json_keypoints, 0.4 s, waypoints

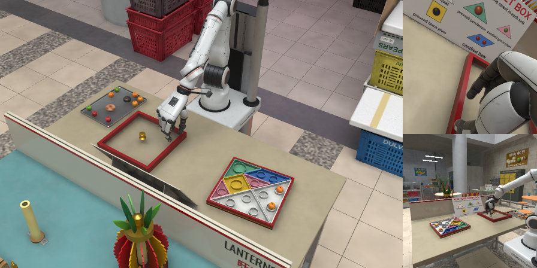R 498 70 71, 1 2 -100, 99 -14 0, 28, tips 21 32 177, 21 101 178, 9 62 106, -14 57 93, -30 55 85. Base. Camera 1650 963 1348, -63 -41 -66, -56 83 2
{"arm": {"points": [497.5, 67.7, 190.6, 474.5, 72.9, 70.5, 521.8, 66.3, 70.7], "thumb": [21.4, 32.4, 176.8], "index": [21.1, 100.8, 178.5], "middle": [9.1, 61.9, 105.6], "ring": [-13.6, 56.7, 93.4], "little": [-30.2, 55.2, 84.9]}, "base": [0.0, 0.0, 0.000]}

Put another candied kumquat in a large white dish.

{"arm": {"points": [470.4, -73.2, 191.4, 448.8, -64.6, 71.4, 492.4, -82.1, 71.5], "thumb": [21.5, 32.5, 176.8], "index": [20.9, 100.6, 178.4], "middle": [9.0, 62.2, 105.0], "ring": [-13.6, 56.7, 93.3], "little": [-30.0, 55.2, 85.1]}, "base": [0.1, 0.0, 0.000]}
